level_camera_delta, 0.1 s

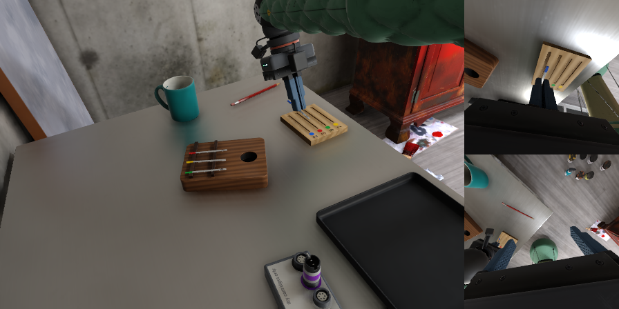R 72 169 933, 0 100 0, 24 0 97, 110. L 107 389 648, 19 93 -33, 87 0 49, 3. Camera 1314, -7 62 78, 99 11 0

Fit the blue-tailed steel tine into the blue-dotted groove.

R500500500500500500500 L501514500500505501497
